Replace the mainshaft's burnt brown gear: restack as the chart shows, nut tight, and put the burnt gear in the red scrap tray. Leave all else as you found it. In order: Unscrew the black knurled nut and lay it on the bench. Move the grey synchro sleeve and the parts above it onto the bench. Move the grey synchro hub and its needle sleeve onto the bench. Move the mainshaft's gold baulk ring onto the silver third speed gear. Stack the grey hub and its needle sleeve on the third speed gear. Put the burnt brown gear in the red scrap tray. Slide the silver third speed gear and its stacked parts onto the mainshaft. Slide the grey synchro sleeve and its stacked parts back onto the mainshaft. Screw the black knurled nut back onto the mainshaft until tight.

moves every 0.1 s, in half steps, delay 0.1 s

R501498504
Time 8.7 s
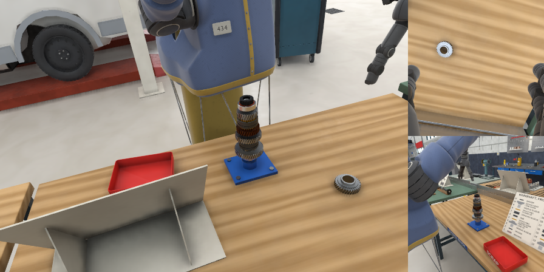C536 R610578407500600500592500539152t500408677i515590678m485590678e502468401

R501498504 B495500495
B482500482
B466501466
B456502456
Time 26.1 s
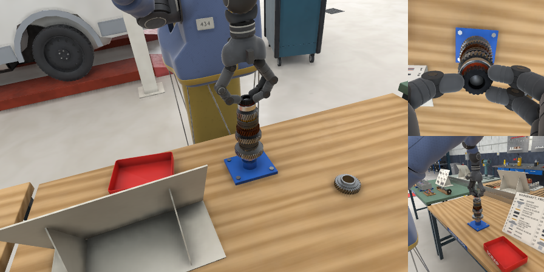C536 R518596418500600500594500534027t500474658i515524660m485523660e416471426

R502498501499404502500i500488494m500488494e506484509
R501498502498404501500
R501498502498402501500e506486509
R501498502501402502500
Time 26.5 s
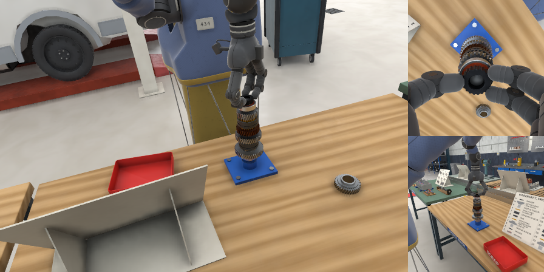C536 R518595418500600500548500588027t500474658i515524660m485524660e417468428

R502498501499402502500e509482510
R502498501498404501500
R502498501498402501500e507484511
R501498502498402501500
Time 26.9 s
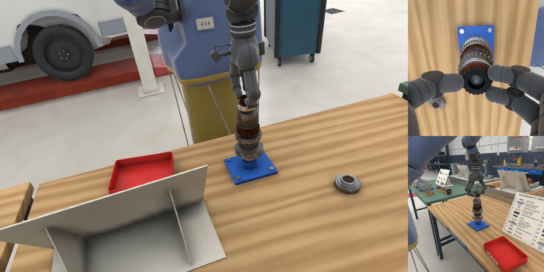C536 R518595418500600500478500597027t500474658i515524660m485523660e419464431

R502498501498404501500e507482513
R502498501498404501500
R502498501498402501500e507484511
R501498502500402500500
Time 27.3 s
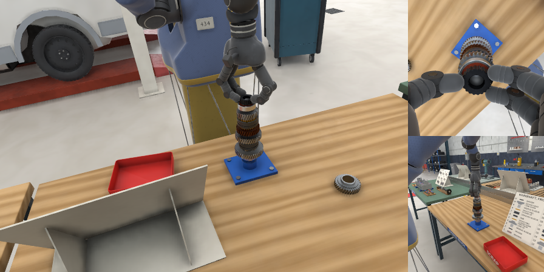C536 R518595418500600500419500558027t500474658i515523660m485523660e421460434

R501498502500404500500e507484513
R501498502500402500500
R503498503498402501500
R501498504498404501500e507484513
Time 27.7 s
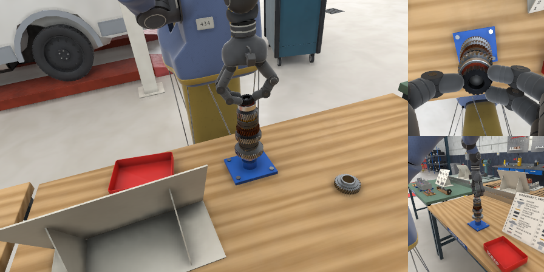C536 R518595418500600500401500488027t500473658i515523660m485523659e423456436

R501498504500404500500
R501496504500402500500e507484513
R501496504500402500500
R501498504500402500500e510484514
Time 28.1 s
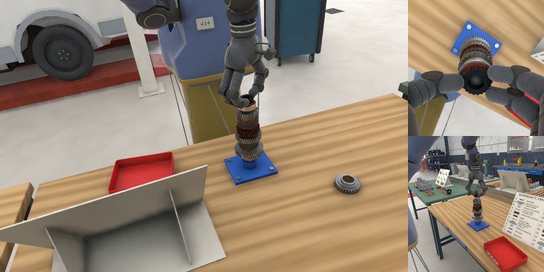C536 R518595418500600500433500425027t500473658i515523660m485523659e425452440

R501498504500412500500
R501498504500446500500
hold
hold
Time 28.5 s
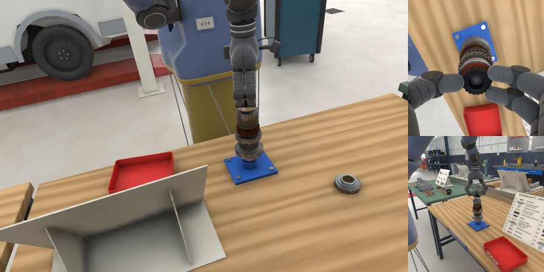C536 R518595418500600500486500401027t500473658i515523660m485523659e427449442

Rt500510496i500490496m500490496
R501498504500500500500t500505498i500495498m500495498
Rt500499500i500500501m500499500
Rt500498500i500502500m500502500
R501498502500504500500t500497500i500503500m500503500
R502498501500524500500t500496500i500504499m500504500e490516486
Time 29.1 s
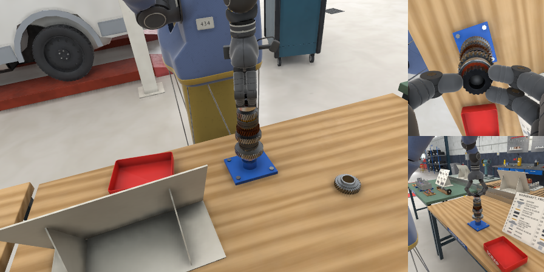C536 R518595418500600500488500401030t500472658i515525660m485524660e427449443

R502498501500548500500t500495500i500506500m500506500e475540467
R502498501500572500500t500497500
R502498501500588500500i500503500
R503496503500594500500t500500501
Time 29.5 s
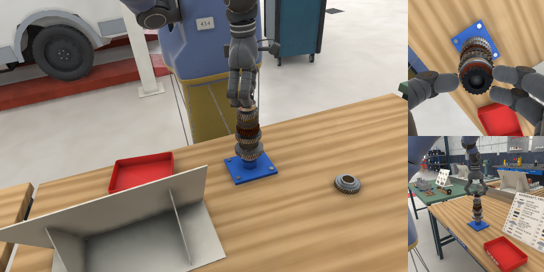C536 R518595418500600500456500410040t500467658i515530660m485530660e423454438

R503498503500596500500e489522482
R502498501500598500500
R502498501500598500500e490520486
R502498501500598500500
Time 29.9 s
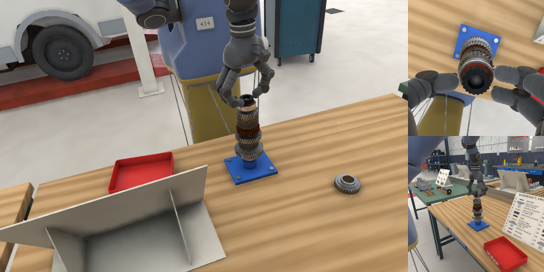C536 R518595418500600500408500461041t500467659i515531660m485531660e421458434

R502498501500596500500
R501498502500596500500e490518486
R501498502500596500500
R503496503500596500500
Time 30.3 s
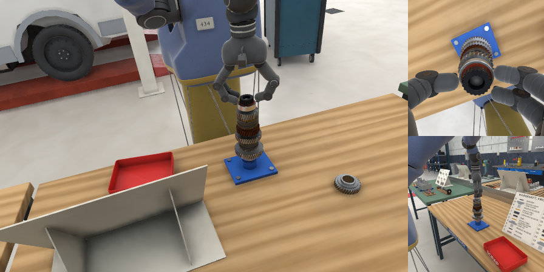C536 R518595418500600500405500533041t500467659i515531660m485531660e419462432

R502498501500598500500e491520488
R501498502500598500500
R501498504500598500500e493518487
R501498504500596500500
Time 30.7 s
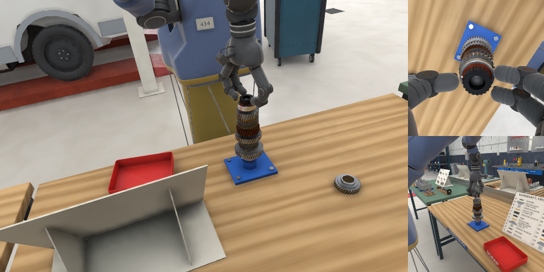C536 R518595418500600500451500587041t500467659i515531660m485531660e417466429

R501498502500596500500e493518489
R501500502500596500500
R501498502500596500500
R501496504500596500500e491518490
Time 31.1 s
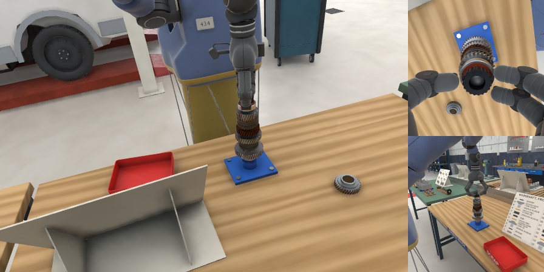C536 R518595418500600500521500598041t500467659i515531660m485531660e416470427

R501498504500596500500
R503498503500592500500e497504497
R503498503500590500500e498498501
R501496504500592500500e495504497
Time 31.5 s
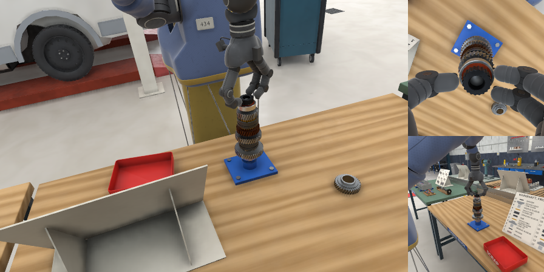C536 R518595418500600500580500560041t500467659i515531660m485531660e416472426

R501498504499596498500
R501498502499598498500e489520490
R501500502502596499500
R503496503502596499500e496516491
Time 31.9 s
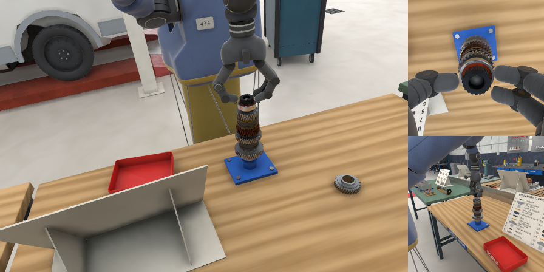C536 R518595418500600500600500493041t500467659i515531660m485531660e415474425

R503498505500596500500
R503498503500590500500e494516491
R501498504500556500500
R501496502500520500500
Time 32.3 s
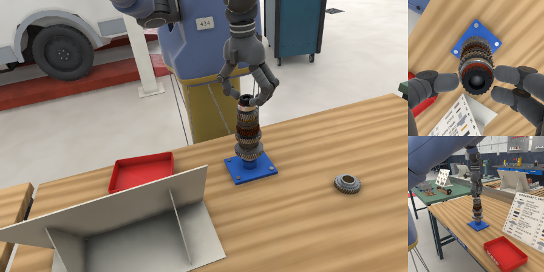C536 R518595418500600500568500426041t500467659i515531660m485531660e414477423

hold
hold
R503498503t500505500i500496500m500496500
R503498503498498501500t500506500i500495500m500495500
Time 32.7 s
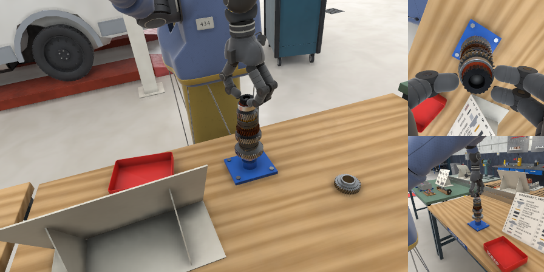C536 R518595418500600500565500424041t500467659i515531660m485531660e414477423

hold
R503496503500500500500t500503500i500495500m500495500
Rt500498499i500495500m500495500
R502498501t500497499i500495500m500495500
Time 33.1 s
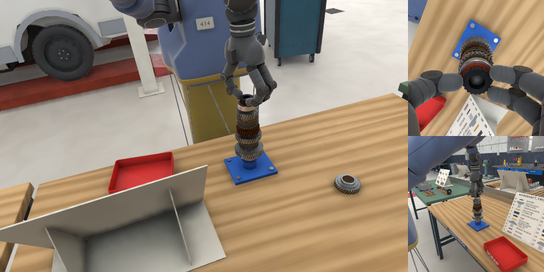C536 R518595418500600500565500424030t500472659i515525660m485525660e414477423

Rt500499499i500501500m500500499
R501498504500494500500t500506498i500497498m500497498
R501498504500460500500t500512495i500493496m500492496
R501498502500424500500t500515493i500488495m500488495e500492506
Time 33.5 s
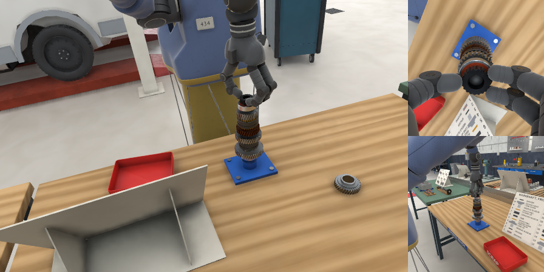C536 R518595418500600500569500428029t500472658i515523659m485524659e414477423

R501496502498406501500t500513494
R501496502498402501500t500514494i500488495m500487495e502488508
R501498502501402502500
R501498502501402502500e506486507
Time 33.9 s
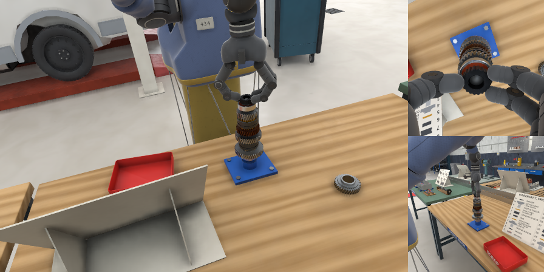C536 R518595418500600500599500489027t500474658i515523660m485523660e414475424

R502498501499402502500
R502498501498404501500e504486509
R502498501500404500500
R502498501499404502500e506488507
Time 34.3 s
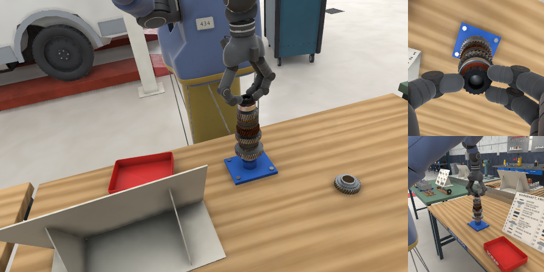C536 R518595418501600500582499557027t500474658i515523660m485523660e416471426

R502498501499402502500e508484508
R502498501499402502500
R502498501498402501500e504486509
R502498501498402501500
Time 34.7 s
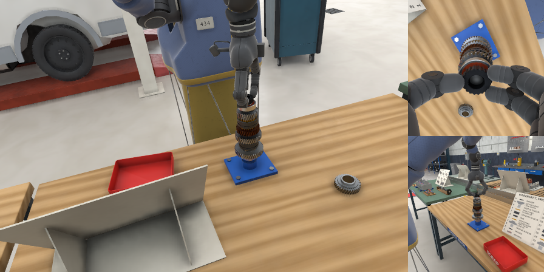C536 R518595418500600500522500597027t500474658i515523660m485523660e417468428

R502498501498402501500e509484510
R502498501499402502500
R502498501498404501500e509484512
R502498501498404501500
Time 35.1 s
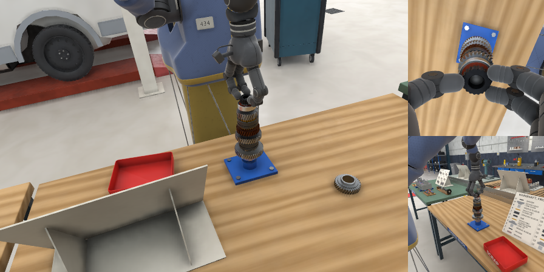C536 R518595418500600500452500588027t500474658i515523660m485523660e419464431

R503498503498402501500
R503498503498402501500e507486511
R503498503500402500500
R503498503500402500500e507484513
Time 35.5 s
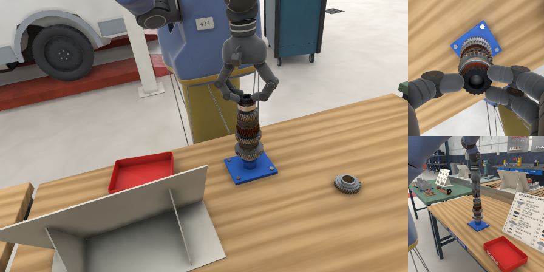C536 R518595418500600500406500533027t500474658i515523660m485523660e421460433

R503498503498402501500
R503498503498404501500e507484513
R503498503500404500500
R503498503500402500500e505486511
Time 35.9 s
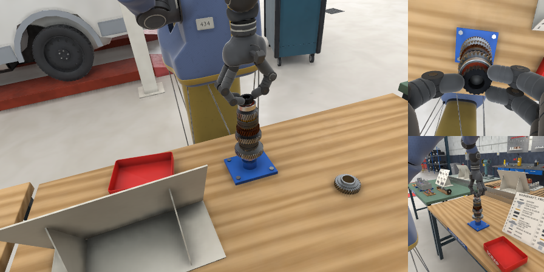C536 R518595418499600500411499454027t500474658i515523660m485523660e423455437

R501498504500402500500
R501498504500402500500e507484513
R501498504500402500500
R501498504500412500500
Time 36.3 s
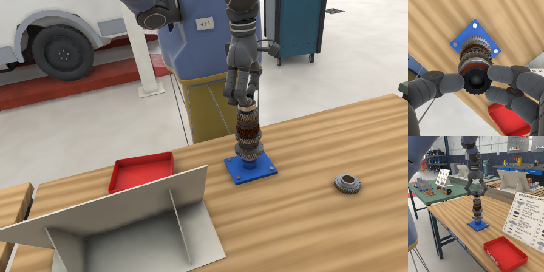C536 R518595418500600500456500410027t500474658i515523660m485523660e425452440

R501498504500448500500e502494506
R501500504500482500500
hold
hold
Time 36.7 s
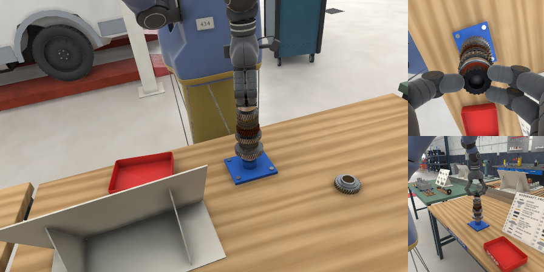C536 R518595418500600500488500401027t500474658i515523660m485523660e427450442

R503498503t500509496i500491496m500490495
R503498503500500500500t500503499i500497499m500497499
Rt500499500i500501500m500501500
R501498504500504500500t500498500i500503500m500502500
R502498501500524500500t500496500i500504500m500504500
R502498501500548500500t500495501i500505500m500505500
R501498502499572498500t500495500i500505500m500507500e488516487
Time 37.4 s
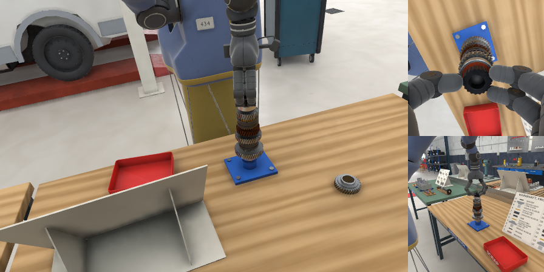C536 R518595419500600500481500402032t500471658i515526660m485526660e426450441

R501498502499588498500t500498500m500504500
R503498503500596500500e487522481
R502500501500598500500e489522482
R504498501500596500500
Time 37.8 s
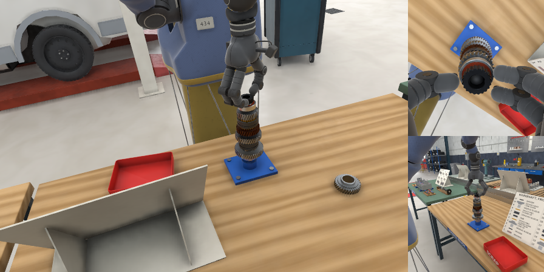C536 R518595418500600500427500431041t500468658i515531660m485531660e424454438

R502498501500596500500e488520485
R501498502500598500500
R501496502500598500500e488520485
R501498502499598498500
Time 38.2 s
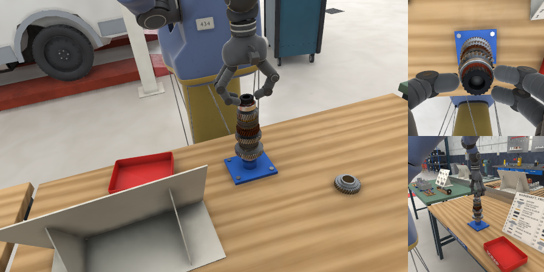C536 R519595418500600500400500497041t500468658i515531660m485531660e422458435

R503500503499596498500e490520484
R503498503500596500500
R502496501500596500500e493518487
R501498502500596500500
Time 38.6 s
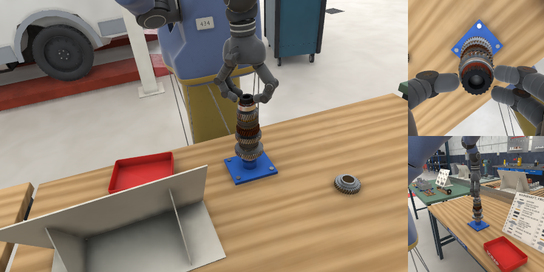C536 R519595418500600500423500564041t500468658i515531660m485531660e420461432

R501498502500598500500e490522486
R501498502500598500500
R501498502500596500500e491520488
R501500504500596500500
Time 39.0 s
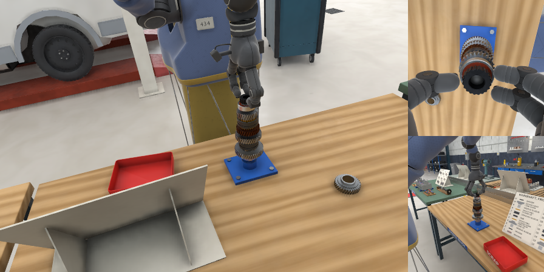C536 R518595418500600500485500599041t500468658i515531660m485531660e418465430

R501498504500596500500e491518488
R501498504499596498500
R501498502500596500500e491518488
R501498504502598499500
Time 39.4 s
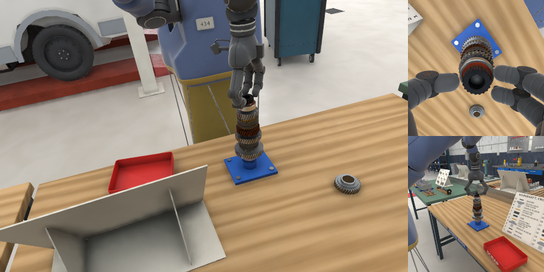C536 R518595418500600499554501584041t500468658i515531660m485531660e416469427

R503496503502598499500e491518490
R501498504500598500500
R503498503500596500500e494516491
R503498503500596500500
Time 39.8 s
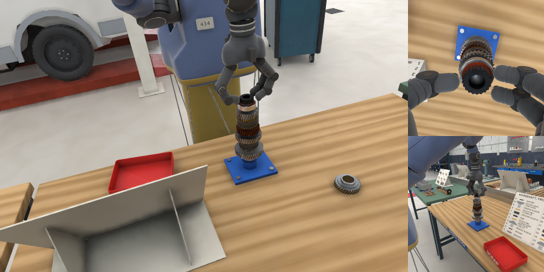C536 R518595418500600500597500526041t500468658i515531660m485531660e415472425

R501498504500596500500e491518490
R501498504499596498500
R503498503499596498500e491518490
R501498502500586500500
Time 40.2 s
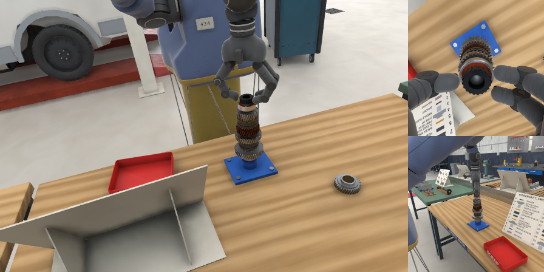C536 R518595418500600500585500448041t500468658i515531660m485531660e414476423

R502496501500550500500
R503498503
hold
hold
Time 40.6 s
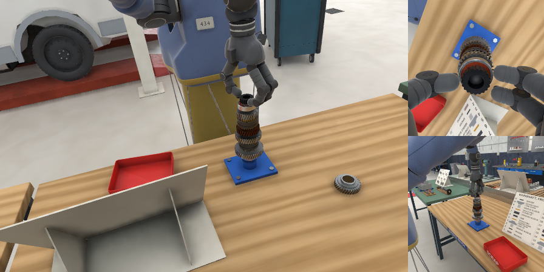C536 R518595418500600500565500424041t500468658i515531660m485531660e414478422

Rt500507501i500495500m500495500
hold
R501498502t500506500i500495500m500495500
Rt500498500i500495500m500495500
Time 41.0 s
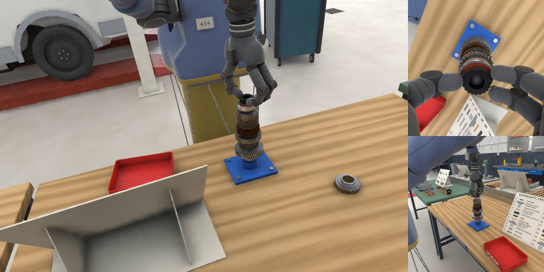C536 R518595419500600500565500424032t500472659i515527660m485527660e414478422

Rt500498499i500495500m500495500
Ri500499499m500499499
Rt500506497i500497498m500497498
R501498504500494500500t500512495i500493496m500493496
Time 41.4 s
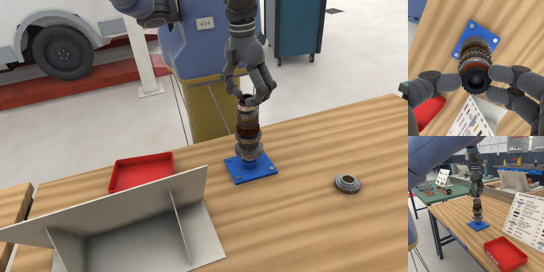C536 R518595418500600500565500424031t500470659i515524660m485524660e414478422

R501496504501460502500t500515493i500489495m500489495e501494504
R501496502501424502500
R502496501498406501500t500514494i500487495m500488495e500486508
R501496502498402501500
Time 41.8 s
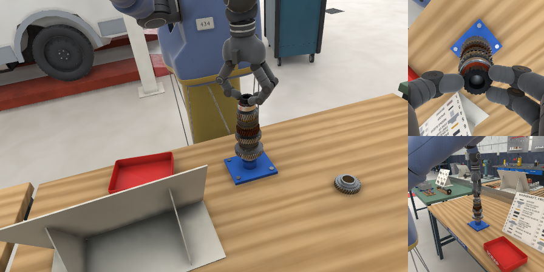C536 R518595418500600500589500454028t500474658i515525660m485524659e414476423

R501496502501402502500e504486507
R502496501501402502500i500486494
R502498501498404501500e504486509
R502498501498404501500
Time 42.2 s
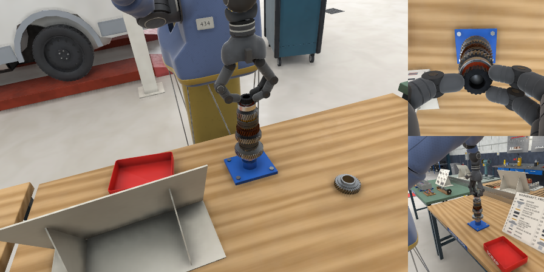C536 R518595418500600500597500525028t500474658i515525660m485524660e415473425

R503498503499402502500e506486509
R501498504499402502500
R501498504499404502500e506484509
R501498504501402502500
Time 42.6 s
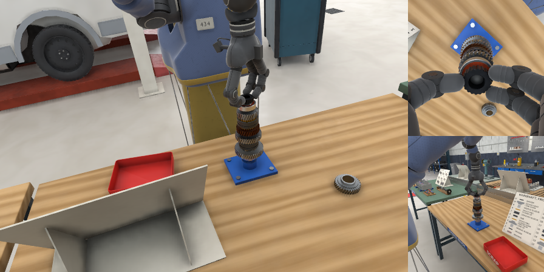C536 R518595418500600500556500583028t500474658i515525660m485524660e416470427

R501498504499402502500e506484509
R501498504498404501500
R501498504498404501500e505484511
R501498502498402501500
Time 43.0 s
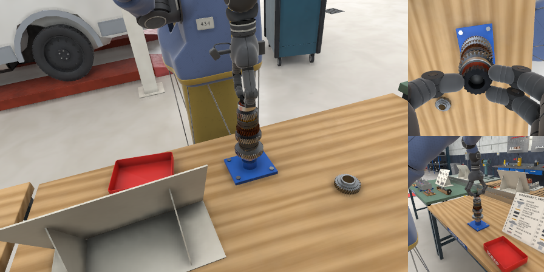C536 R518595418500600500487500599028t500474658i515524660m485524660e418466429

R501498504498402501500e507484511
R501498502498402501500
R501498502498402501500e507484511
R501498502500402500500
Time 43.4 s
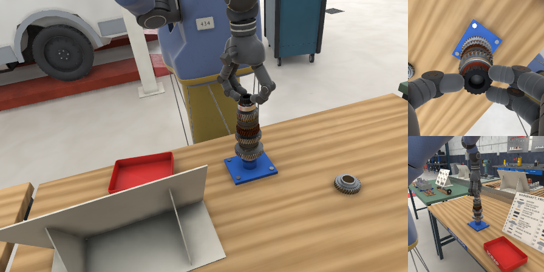C536 R519595418500600500424500565028t500474658i515524660m485524660e420462432

R501498502500404500500e507484513
R501498502498404501500
R501498502498402501500
R501498502500402500500e503488510
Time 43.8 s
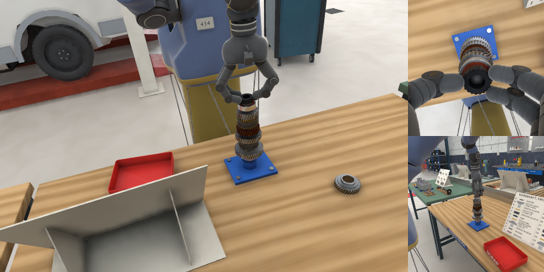C536 R519595418499600500401499489028t500474658i515524660m485524660e422457435

R501498502500402500500
R501498502500404500500e505484513
R501498502500402500500
R501498502500402500500e505484513
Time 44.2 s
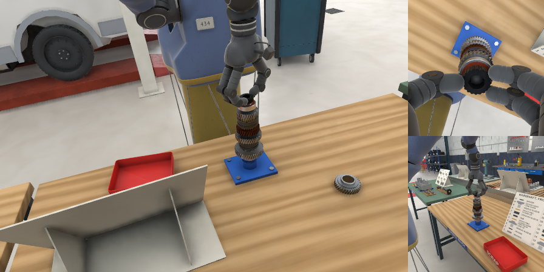C536 R518595419499600500427500432028t500474658i515524660m485524660e424454438

R501498502500404500500
R501498502500412500500
R502498501500446500500
hold
